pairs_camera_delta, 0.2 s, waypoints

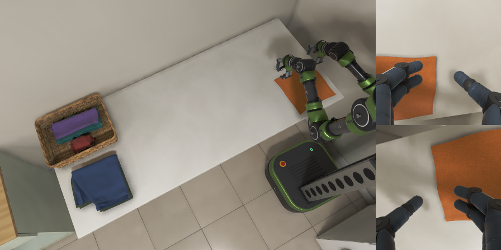R 747 -410 1625, -5 17 98, 39 91 -14, 46, tips 0 -32 146, 12 31 147, -12 31 147. L 553 -322 1598, -6 18 98, -46 -88 14, 46, tips 0 32 145, 12 -31 146, -12 -31 146. Base. Camera 1560, -3 -36 -93

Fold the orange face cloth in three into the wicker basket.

R: position x=+17 y=+4 z=+1 rotation rx=-0.6 ry=-0.1 rz=-0.5 thumb thumb_x=+0 thumb_y=+0 thumb_z=+0 index index_x=+0 index_y=+0 index_z=+0 | L: position x=+19 y=+5 z=-1 rotation rx=-0.6 ry=-0.1 rz=-0.5 grip=+1 thumb thumb_x=+0 thumb_y=+0 thumb_z=+0 index index_x=+0 index_y=+0 index_z=+0 middle middle_x=+0 middle_y=+0 middle_z=+0 | base forward=+0 left=+0 turn_left=+0.0
